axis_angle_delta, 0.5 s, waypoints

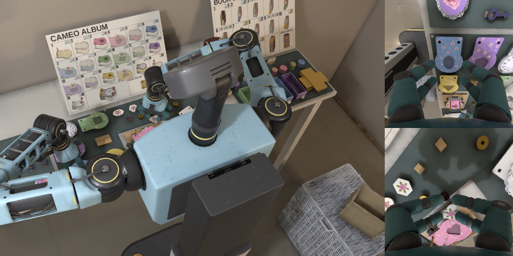R 432 -66 29, 6 -6 -100, -66 -75 1, 11, tips 19 -15 107, 19 12 106, -19 18 109, -19 -18 109. L 329 262 69, 0 -21 -98, 100 1 0, 48, tips 19 32 131, 19 -32 131, -19 -32 131, -19 32 131. Base. Camera -371 351 1204, 48 -36 -80, -46 -88 12

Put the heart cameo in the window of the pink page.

right position: -1.9 1.2 -0.2; rotation: 0.98 -0.22 0.04 0.4; gripper: 1.1; index: 0.0 0.0 0.0; middle: 0.0 -0.5 -0.3; ring: 0.0 0.5 -0.3
left position: -0.1 0.1 0.0; gripper: 4.8; thumb: 0.0 0.1 0.0; index: 0.0 -0.1 0.0; middle: 0.0 0.1 0.0; ring: 0.0 0.0 0.0
base: 0.0 0.0 0.0
